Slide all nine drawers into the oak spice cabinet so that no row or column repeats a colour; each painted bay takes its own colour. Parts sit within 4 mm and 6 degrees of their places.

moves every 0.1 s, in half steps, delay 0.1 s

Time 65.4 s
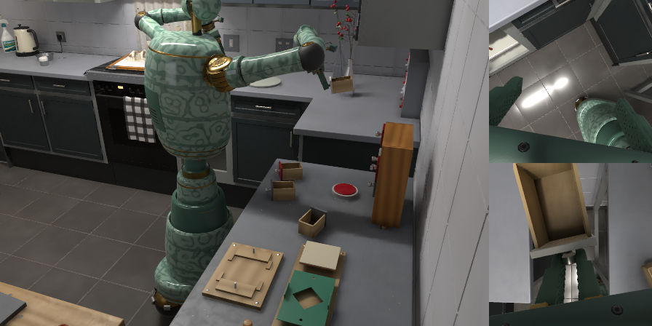C527 R583630662542591494486500401014e555583593 L465624802530594516547500412110e377581781

B495492497
B490487494
B486482491
B483476489
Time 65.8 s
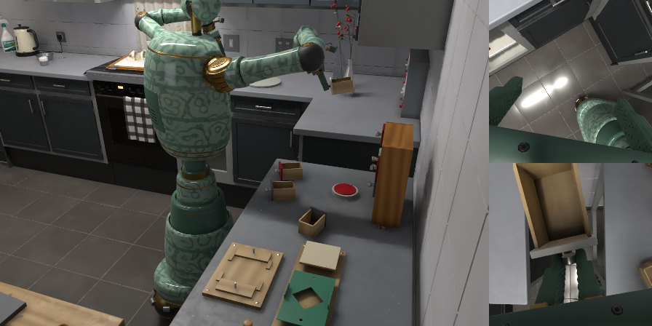C527 R582631656541591494485500401014e553583585 L466624797531594516546500411110e378581776

B480471488
B477468486
B474465484
B472462483
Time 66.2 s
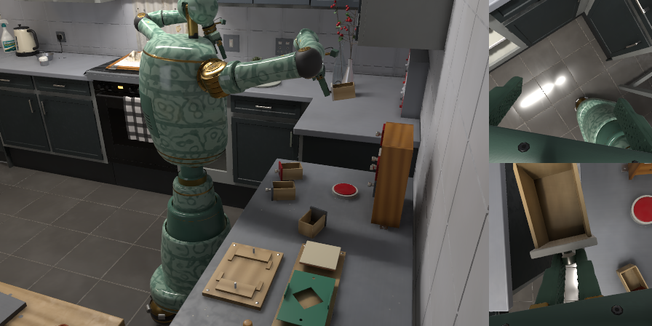C527 R580631635541591492481500402014e547583564 L469624780531594514542500409110e381581763

B470460482
B470460481
B470459481
B470459482
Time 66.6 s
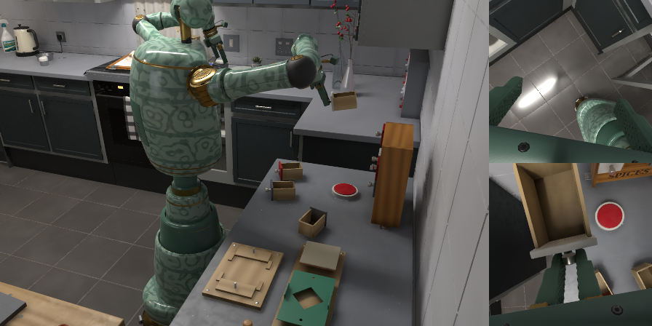C527 R575631606541591490475500403014e538583538 L472624758532594513537500407110e383581745

B470460482
B472462483
B474465484
B477468485
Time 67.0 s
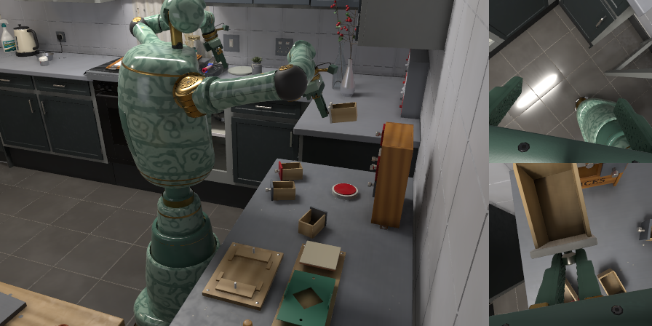C527 R568630579540591488471500404014e529583513 L473624735533594511533500405110e384581728

B480472487
B483476490
B486481492
B490486494
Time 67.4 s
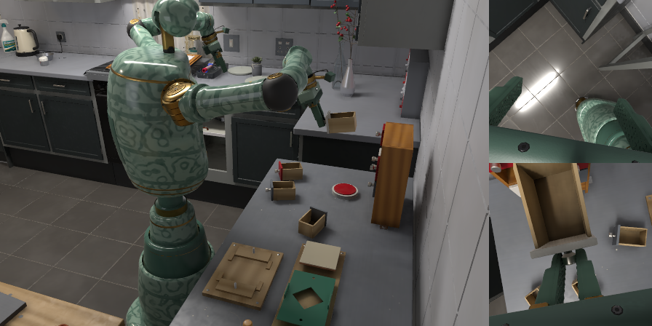C527 R563631561540591487467500406014e522583498 L474624720533594510529500404110e384581717

B494492496
hold
hold
hold
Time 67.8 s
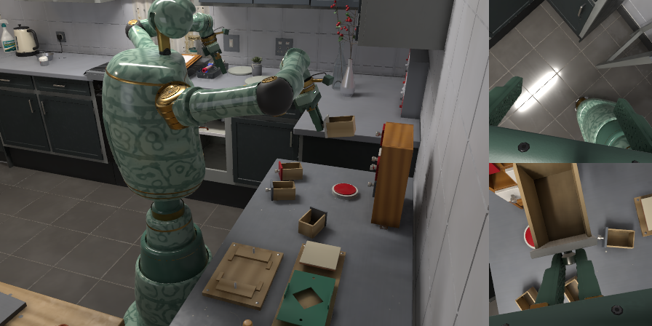C527 R562631556540591486466500406014e520583494 L474624717533594510528500404110e384581715

hold
hold
R513520494
R526544491
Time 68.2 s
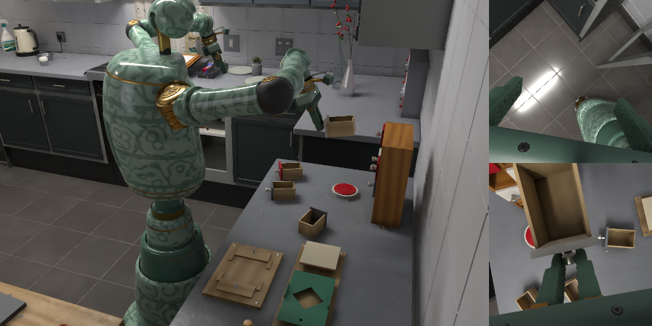C527 R562631556540591486466500406014e520583495 L474624717533594510528500404110e384581715

R535560486
R538562484502502499500
R537556485
R529546488
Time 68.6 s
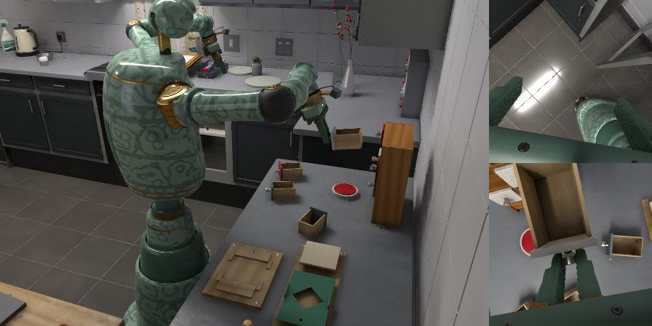C527 R570643553539591486465500406014e522590494 L474624717533594510528500404110e384581715

R516526494
hold
R499498498
hold
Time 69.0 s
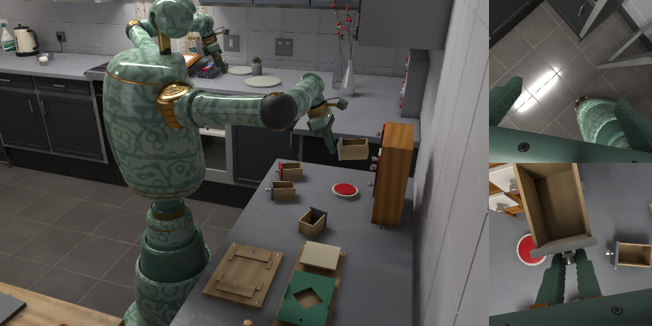C527 R573648552540591486465501406014e522592494 L474624717533594510528500404110e384581715

hold
hold
R526500491
R548500483
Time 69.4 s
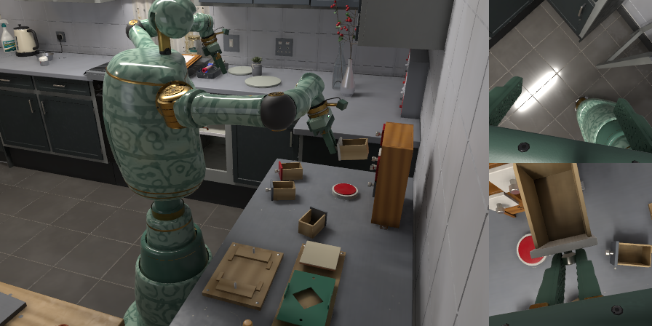C527 R575648551540591486465501406014e522592494 L474624717533594510528500404110e384581715

R547502482
R533504486
R521504491
R515500496501500502500
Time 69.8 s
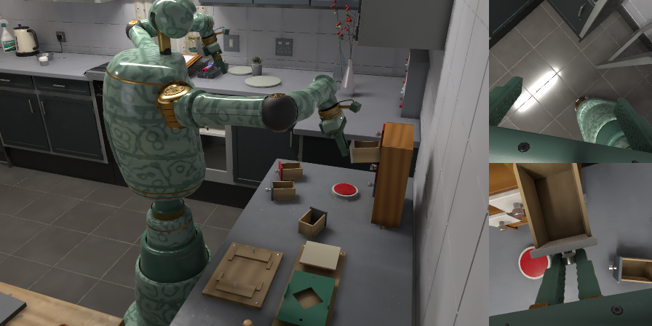C527 R582649548540591486465501406014e523593495 L474624717533594510528500404110e384581715

R516492494505500509500
R520484493506500516500
R528480490507500520500
R538480486505500519500
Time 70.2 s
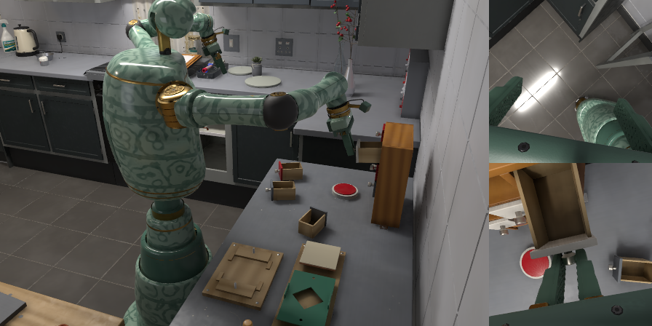C527 R587647547530595490465501406014e524592497 L474624717533594510528500404110e384581715

R548486483506500513500
R553490482504500507500
R546496483
R535498486
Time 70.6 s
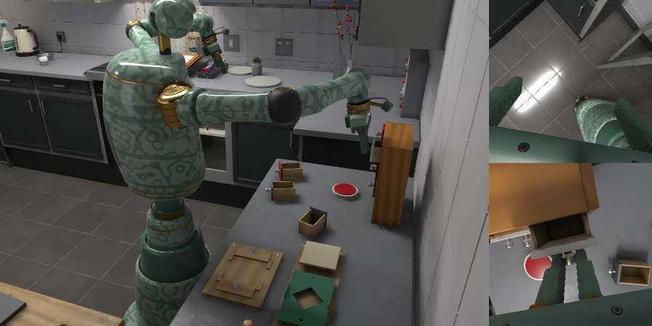C527 R597645543522597493466501406014e527592504 L474624717533594510528500404110e384581715

R524500491
R515500496
R507500496
hold
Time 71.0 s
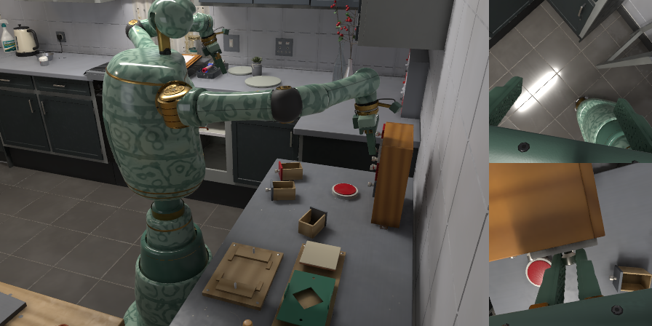C527 R600645542522597493466501406014e528592506 L474624717533594510528500404110e384581715

hold
hold
R505498496499500498522
R503498497499500498530
hold
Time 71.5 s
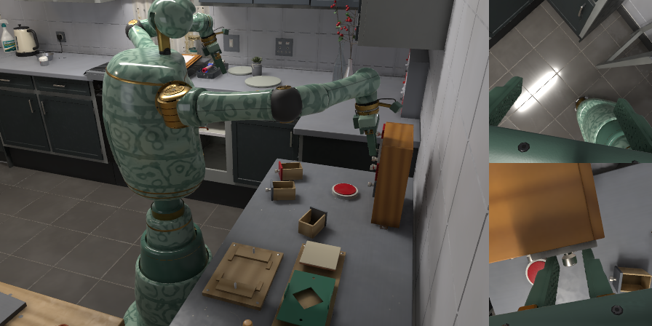C527 R601645542523597492466501406044e528592506 L474624717533594510528500404110e384581715

R494500502
R469498513499498498500
R444500526500496497500
R427512543499492496500
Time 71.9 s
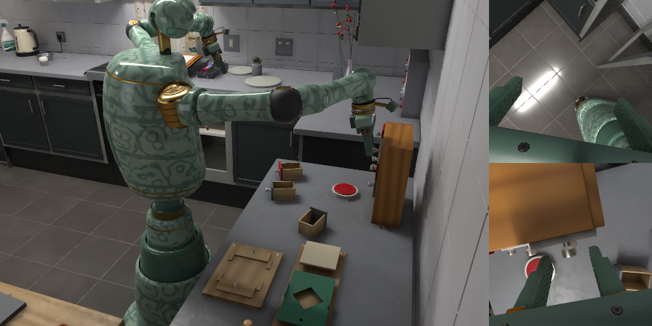C527 R595645545524597492467501406044e526592503 L474624717533594510528500404110e384581715

R420526557498488494500
R419534565498486494500
R420538569499488496500
R421540571499488496500
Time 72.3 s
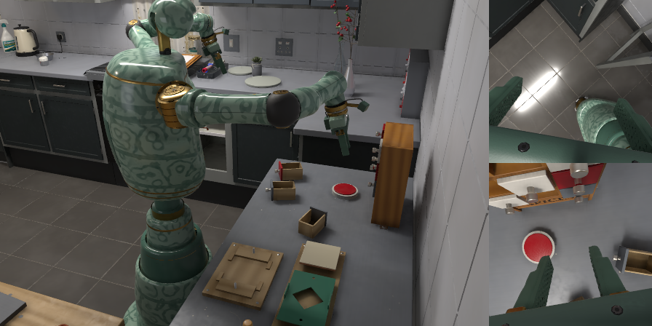C527 R579652558529595493475500403044e526594500 L474624717533594510528500404110e384581715

R423540570499486493500
R424542568499486493500
R424540568499486493500e516524538
R424540568499488496500
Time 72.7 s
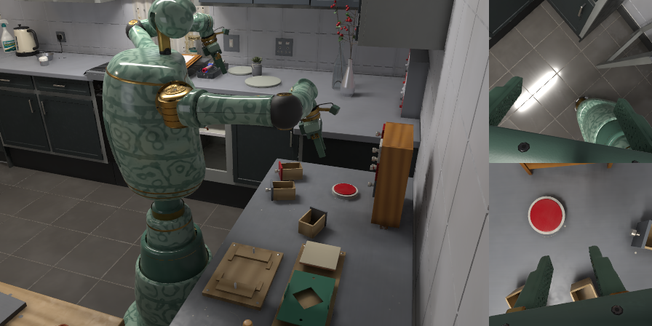C527 R563660573535593495485500401044e528597506 L474624717533594510528500404110e384581715

R426540570501488494500
R426540570499486493500
R424540568499486493500
R426538570501486494500
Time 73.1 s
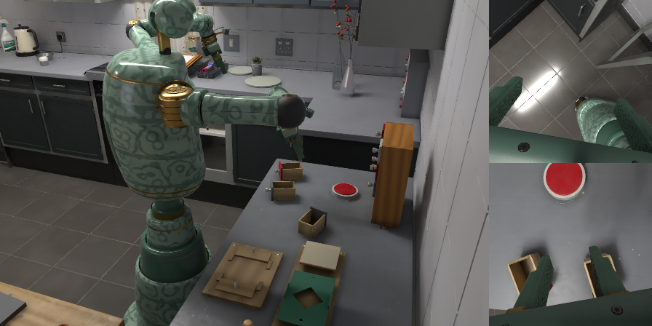C527 R547669588540592498495500400044e532601520 L474624717533594510528500404110e384581715

R426540570501486494500e509498594
R426540570501488492500e505482603
R427538566501488492500e496486608
R435532559501488494500e490500594
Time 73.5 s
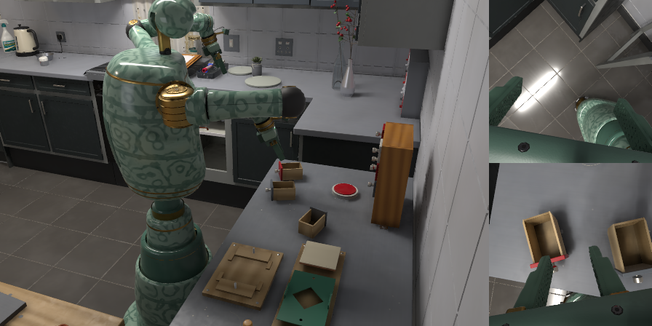C527 R531678603545589502504500400044e533600541 L474624717533594510528500404110e384581715

R447526549500490497500e488504576
R471516527502494499500e490502545
R489504509
hold
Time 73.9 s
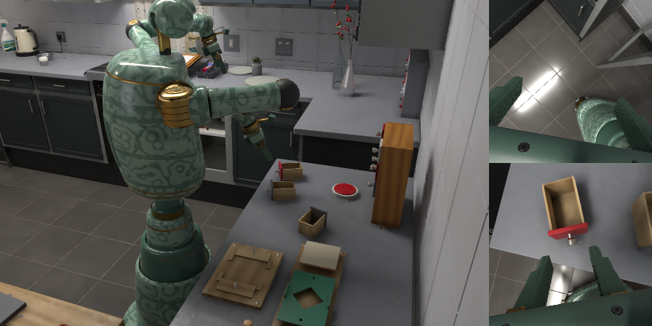C527 R524681610547588504508500400044e531601552 L474624717533594510528500404110e384581715

R499500498500500500500
hold
R503506500
R517532499
